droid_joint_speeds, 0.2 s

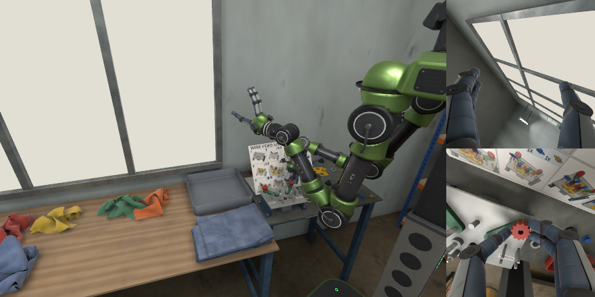R joints -16 12 88 39 -91 103, 515 -23 107, 1 -1 -100, 11 -99 1, 28, tips 0 -25 145, 12 21 146, -12 20 147. L joints 13 0 144 1 -55 0, 561 325 630, 77 16 62, 60 13 -79, 126, tips 0 75 145, 12 -74 147, -12 -74 147. Torso joints 729. Base. Camera -204 973 924, 73 -52 -45, -58 -81 -1

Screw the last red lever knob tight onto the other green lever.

[-0.04, 0.28, -0.39, -0.09, -0.83, -1.20, 0.82, 0.000, 0.000, 0.000, 0.000, 0.000, 0.000, 0.000, 0.000, 0.000, 0.00, 0.00, 0.00, 0.00, 0.00, 0.00, 0.00, 0.000, 0.000, 0.000, 0.000, 0.000, 0.000, 0.000, 0.000, 0.000, 0.000, 0.000, 0.000, 0.00]
